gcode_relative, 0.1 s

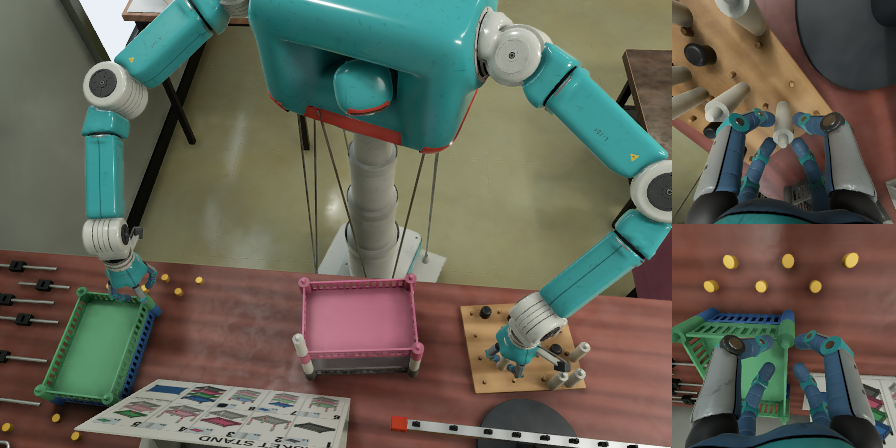R 554 -344 125, 11 -4 -99, 45 89 2, 35, tips 0 -24 123, 24 0 123, 0 24 123, -24 0 123. L 350 455 81, 0 -1 -100, 86 51 0, 30, tips 0 22 123, 22 0 123, 0 -22 123, -22 0 123. Base. Camera 788 326 1168, -46 -27 -85, -42 91 -6

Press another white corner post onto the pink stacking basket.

T1 G91 G1 X0.0 Y0.0 Z0.0 A0.0 B0.0 C0.0 S35.1
T2 G91 G1 X0.0 Y0.0 Z0.0 A0.0 B0.0 C0.0 S8.2
T2 M100 (thumb) 0.0 1.1 -4.0
T2 M100 (index) -2.5 0.0 -4.9
T2 M100 (middle) 0.0 3.6 -5.9
T2 M100 (ring) 2.6 0.0 -5.0
